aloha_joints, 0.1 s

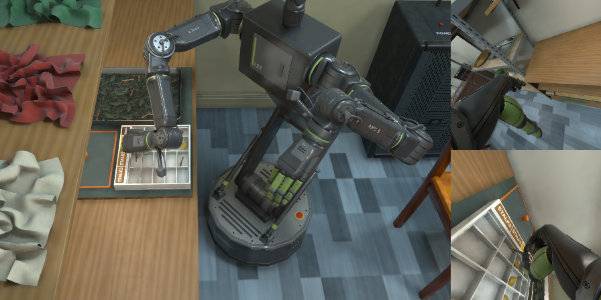R joints 92 8 -118 72 -116 103 -85, 543 -172 73, -26 -48 -83, 77 -62 12, 0, tips 17 36 106, 19 52 108, 7 44 67, -10 41 59, -21 41 54. L joints 112 71 -74 101 86 -93 29, 463 376 384, 0 0 -100, -100 0 0, 96, tips 15 12 123, 21 -106 124, 4 -106 125, -13 -107 122, -28 -104 102. Torso joints 443. Base. Camera 1019 697 1231, -47 -44 -77, -72 69 5
[1.955, 1.239, -1.289, 1.758, 1.493, -1.620, 0.505, 1.00, 0.015, 0.012, 0.123, 0.021, -0.106, 0.124, 0.004, -0.106, 0.125, -0.013, -0.107, 0.122, -0.028, -0.104, 0.102, 1.597, 0.141, -2.067, 1.259, -2.033, 1.794, -1.478, 0.00, 0.017, 0.036, 0.106, 0.019, 0.052, 0.108, 0.007, 0.044, 0.067, -0.010, 0.041, 0.059, -0.021, 0.041, 0.054, 0.443, 0.000, 0.000, 0.000]

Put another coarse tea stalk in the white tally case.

[1.955, 1.239, -1.289, 1.758, 1.493, -1.621, 0.506, 1.00, 0.015, 0.012, 0.123, 0.021, -0.106, 0.124, 0.004, -0.106, 0.125, -0.013, -0.107, 0.122, -0.028, -0.104, 0.102, 1.600, 0.146, -2.067, 1.264, -2.033, 1.795, -1.478, 0.00, 0.018, 0.039, 0.105, 0.020, 0.049, 0.106, 0.007, 0.044, 0.067, -0.011, 0.042, 0.058, -0.021, 0.041, 0.054, 0.443, 0.000, 0.000, 0.000]
